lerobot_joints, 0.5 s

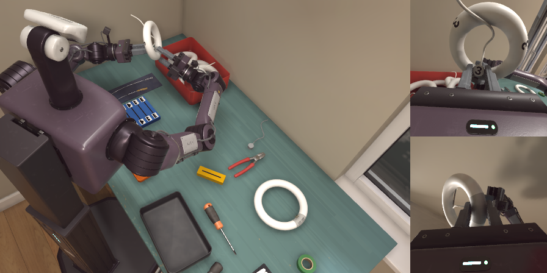R joints 49 9 -36 51 -69 52 -69, 565 86 250, -11 93 36, -18 34 -93, 30. L joints 4 24 7 111 -51 12 -131, 546 122 267, 57 -81 14, -81 -54 22, 24. Torso joints 692. Base. Camera -274 -534 1134, 54 23 -81, 50 -86 8
{"right_j1.pos": 49.4, "right_j2.pos": 9.3, "right_j3.pos": -36.2, "right_j4.pos": 50.8, "right_j5.pos": -68.7, "right_j6.pos": 51.6, "right_j7.pos": -69.2, "right_grip.pos": 27, "left_j1.pos": 3.7, "left_j2.pos": 24.1, "left_j3.pos": 6.8, "left_j4.pos": 111.3, "left_j5.pos": -51.1, "left_j6.pos": 12.4, "left_j7.pos": -130.9, "left_grip.pos": 22, "t1.pos": 692.3, "forward.pos": 0.0, "left.pos": 0.0, "turn_left.pos": 0.0}

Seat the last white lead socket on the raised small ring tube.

{"right_j1.pos": 49.4, "right_j2.pos": 9.0, "right_j3.pos": -36.3, "right_j4.pos": 51.0, "right_j5.pos": -68.6, "right_j6.pos": 51.5, "right_j7.pos": -69.3, "right_grip.pos": 0, "left_j1.pos": 5.0, "left_j2.pos": 22.1, "left_j3.pos": 4.2, "left_j4.pos": 109.2, "left_j5.pos": -50.7, "left_j6.pos": 10.8, "left_j7.pos": -133.3, "left_grip.pos": 0, "t1.pos": 692.9, "forward.pos": 0.0, "left.pos": 0.0, "turn_left.pos": 0.0}
